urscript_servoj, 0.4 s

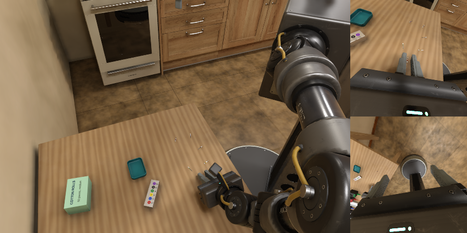R joints 147 -3 -120 91 -53 57 -172, 457 1 361, 0 0 -100, 0 -100 0, 110. L joints 36 110 -122 131 29 19 -140, 208 430 29, 62 -53 -57, -65 -76 0, 13. Torso joints 668. Camera 128 812 691, 29 -63 -73, -91 -41 -1
servoj([2.5725, -0.0600, -2.0980, 1.5859, -0.9312, 0.9900, -3.0080]) # right
rq_move(0) # right
servoj([0.6299, 1.9181, -2.1279, 2.2839, 0.5067, 0.3267, -2.4458]) # left
rq_move(226) # left
set_torso([0.668])

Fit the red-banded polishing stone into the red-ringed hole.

servoj([2.5722, -0.0612, -2.0986, 1.5846, -0.9313, 0.9907, -3.0085]) # right
servoj([0.6346, 1.8877, -2.1542, 2.2634, 0.5313, 0.3189, -2.4518]) # left
